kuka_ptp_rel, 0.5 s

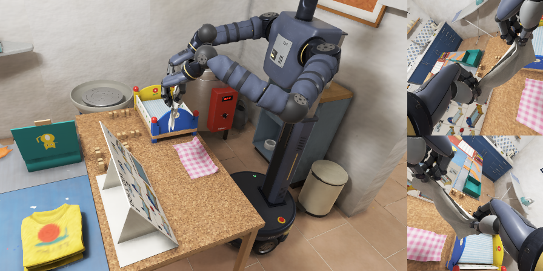R joints 74 9 -66 93 36 -102 70, 579 28 348, 1 0 -100, 100 -7 1, 0, tips 16 44 125, 21 59 125, 4 56 127, -13 51 122, -28 54 110. L joints 72 43 -59 90 71 -71 8, 631 185 348, 1 0 -100, -83 56 -1, 0, tips 17 -38 123, 20 -55 125, 4 -50 126, -13 -47 122, -28 -49 109. Torso joints 795. Base. Camera 838 1069 859, -29 -76 -58, -95 28 11

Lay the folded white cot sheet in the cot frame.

R: PTP_REL {A1 0.21, A2 8.71, A3 0.51, A4 3.27, A5 4.39, A6 5.71, A7 -6.39}
L: PTP_REL {A1 1.35, A2 -5.56, A3 -2.11, A4 0.80, A5 -6.56, A6 -1.73, A7 10.65}
